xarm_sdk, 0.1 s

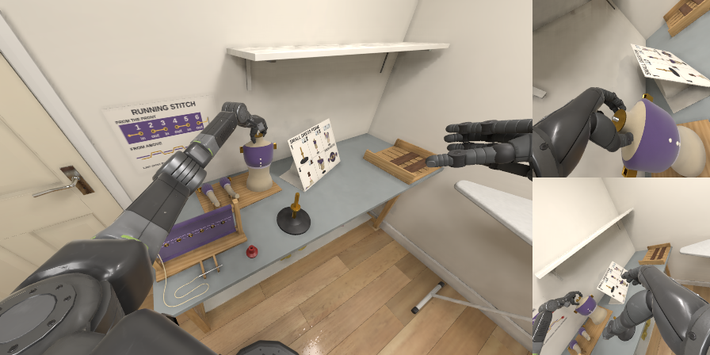R 394 -107 563, 36 84 -41, 92 -38 3, 96, tips 15 -12 123, 21 106 124, 4 106 125, -13 107 122, -28 104 102. L 745 391 311, 29 14 -95, -94 22 -26, 44, tips 15 -17 124, 24 -75 125, 6 -76 125, -10 -40 61, -21 -40 55. Base. Camera 71 36 692, 70 33 -63, 42 -91 0
right.set_servo_cartesian([393.5, -107.2, 563.2, 175.4, -65.5, 71.7])
right.set_gripper_position(850)
right.move_thumb(14.9, -12.0, 123.1)
right.move_index(21.1, 105.6, 124.2)
right.move_middle(3.9, 106.3, 125.3)
right.move_ring(-12.6, 106.7, 121.6)
right.move_little(-28.2, 104.4, 102.2)
left.set_servo_cartesian([745.0, 391.2, 311.1, -164.9, 10.9, -99.9])
left.set_gripper_position(386)
left.move_thumb(15.2, -16.8, 124.4)
left.move_index(23.9, -74.6, 125.1)
left.move_middle(5.9, -76.2, 125.2)
left.move_ring(-9.5, -40.0, 60.9)
left.move_little(-20.8, -40.1, 55.0)
base.move(0.0, 0.0, 0.0)

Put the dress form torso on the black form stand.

right.set_servo_cartesian([393.4, -106.6, 563.3, 175.1, -65.6, 71.9])
left.set_servo_cartesian([745.4, 392.0, 326.0, -164.4, 10.9, -99.8])
left.set_gripper_position(256)
left.move_thumb(18.3, -52.5, 113.6)
left.move_index(21.7, -55.5, 120.1)
left.move_middle(5.7, -57.0, 119.0)
left.move_ring(-9.6, -40.1, 58.3)
left.move_little(-20.5, -40.4, 53.2)
base.move(0.1, -0.1, 0.0)
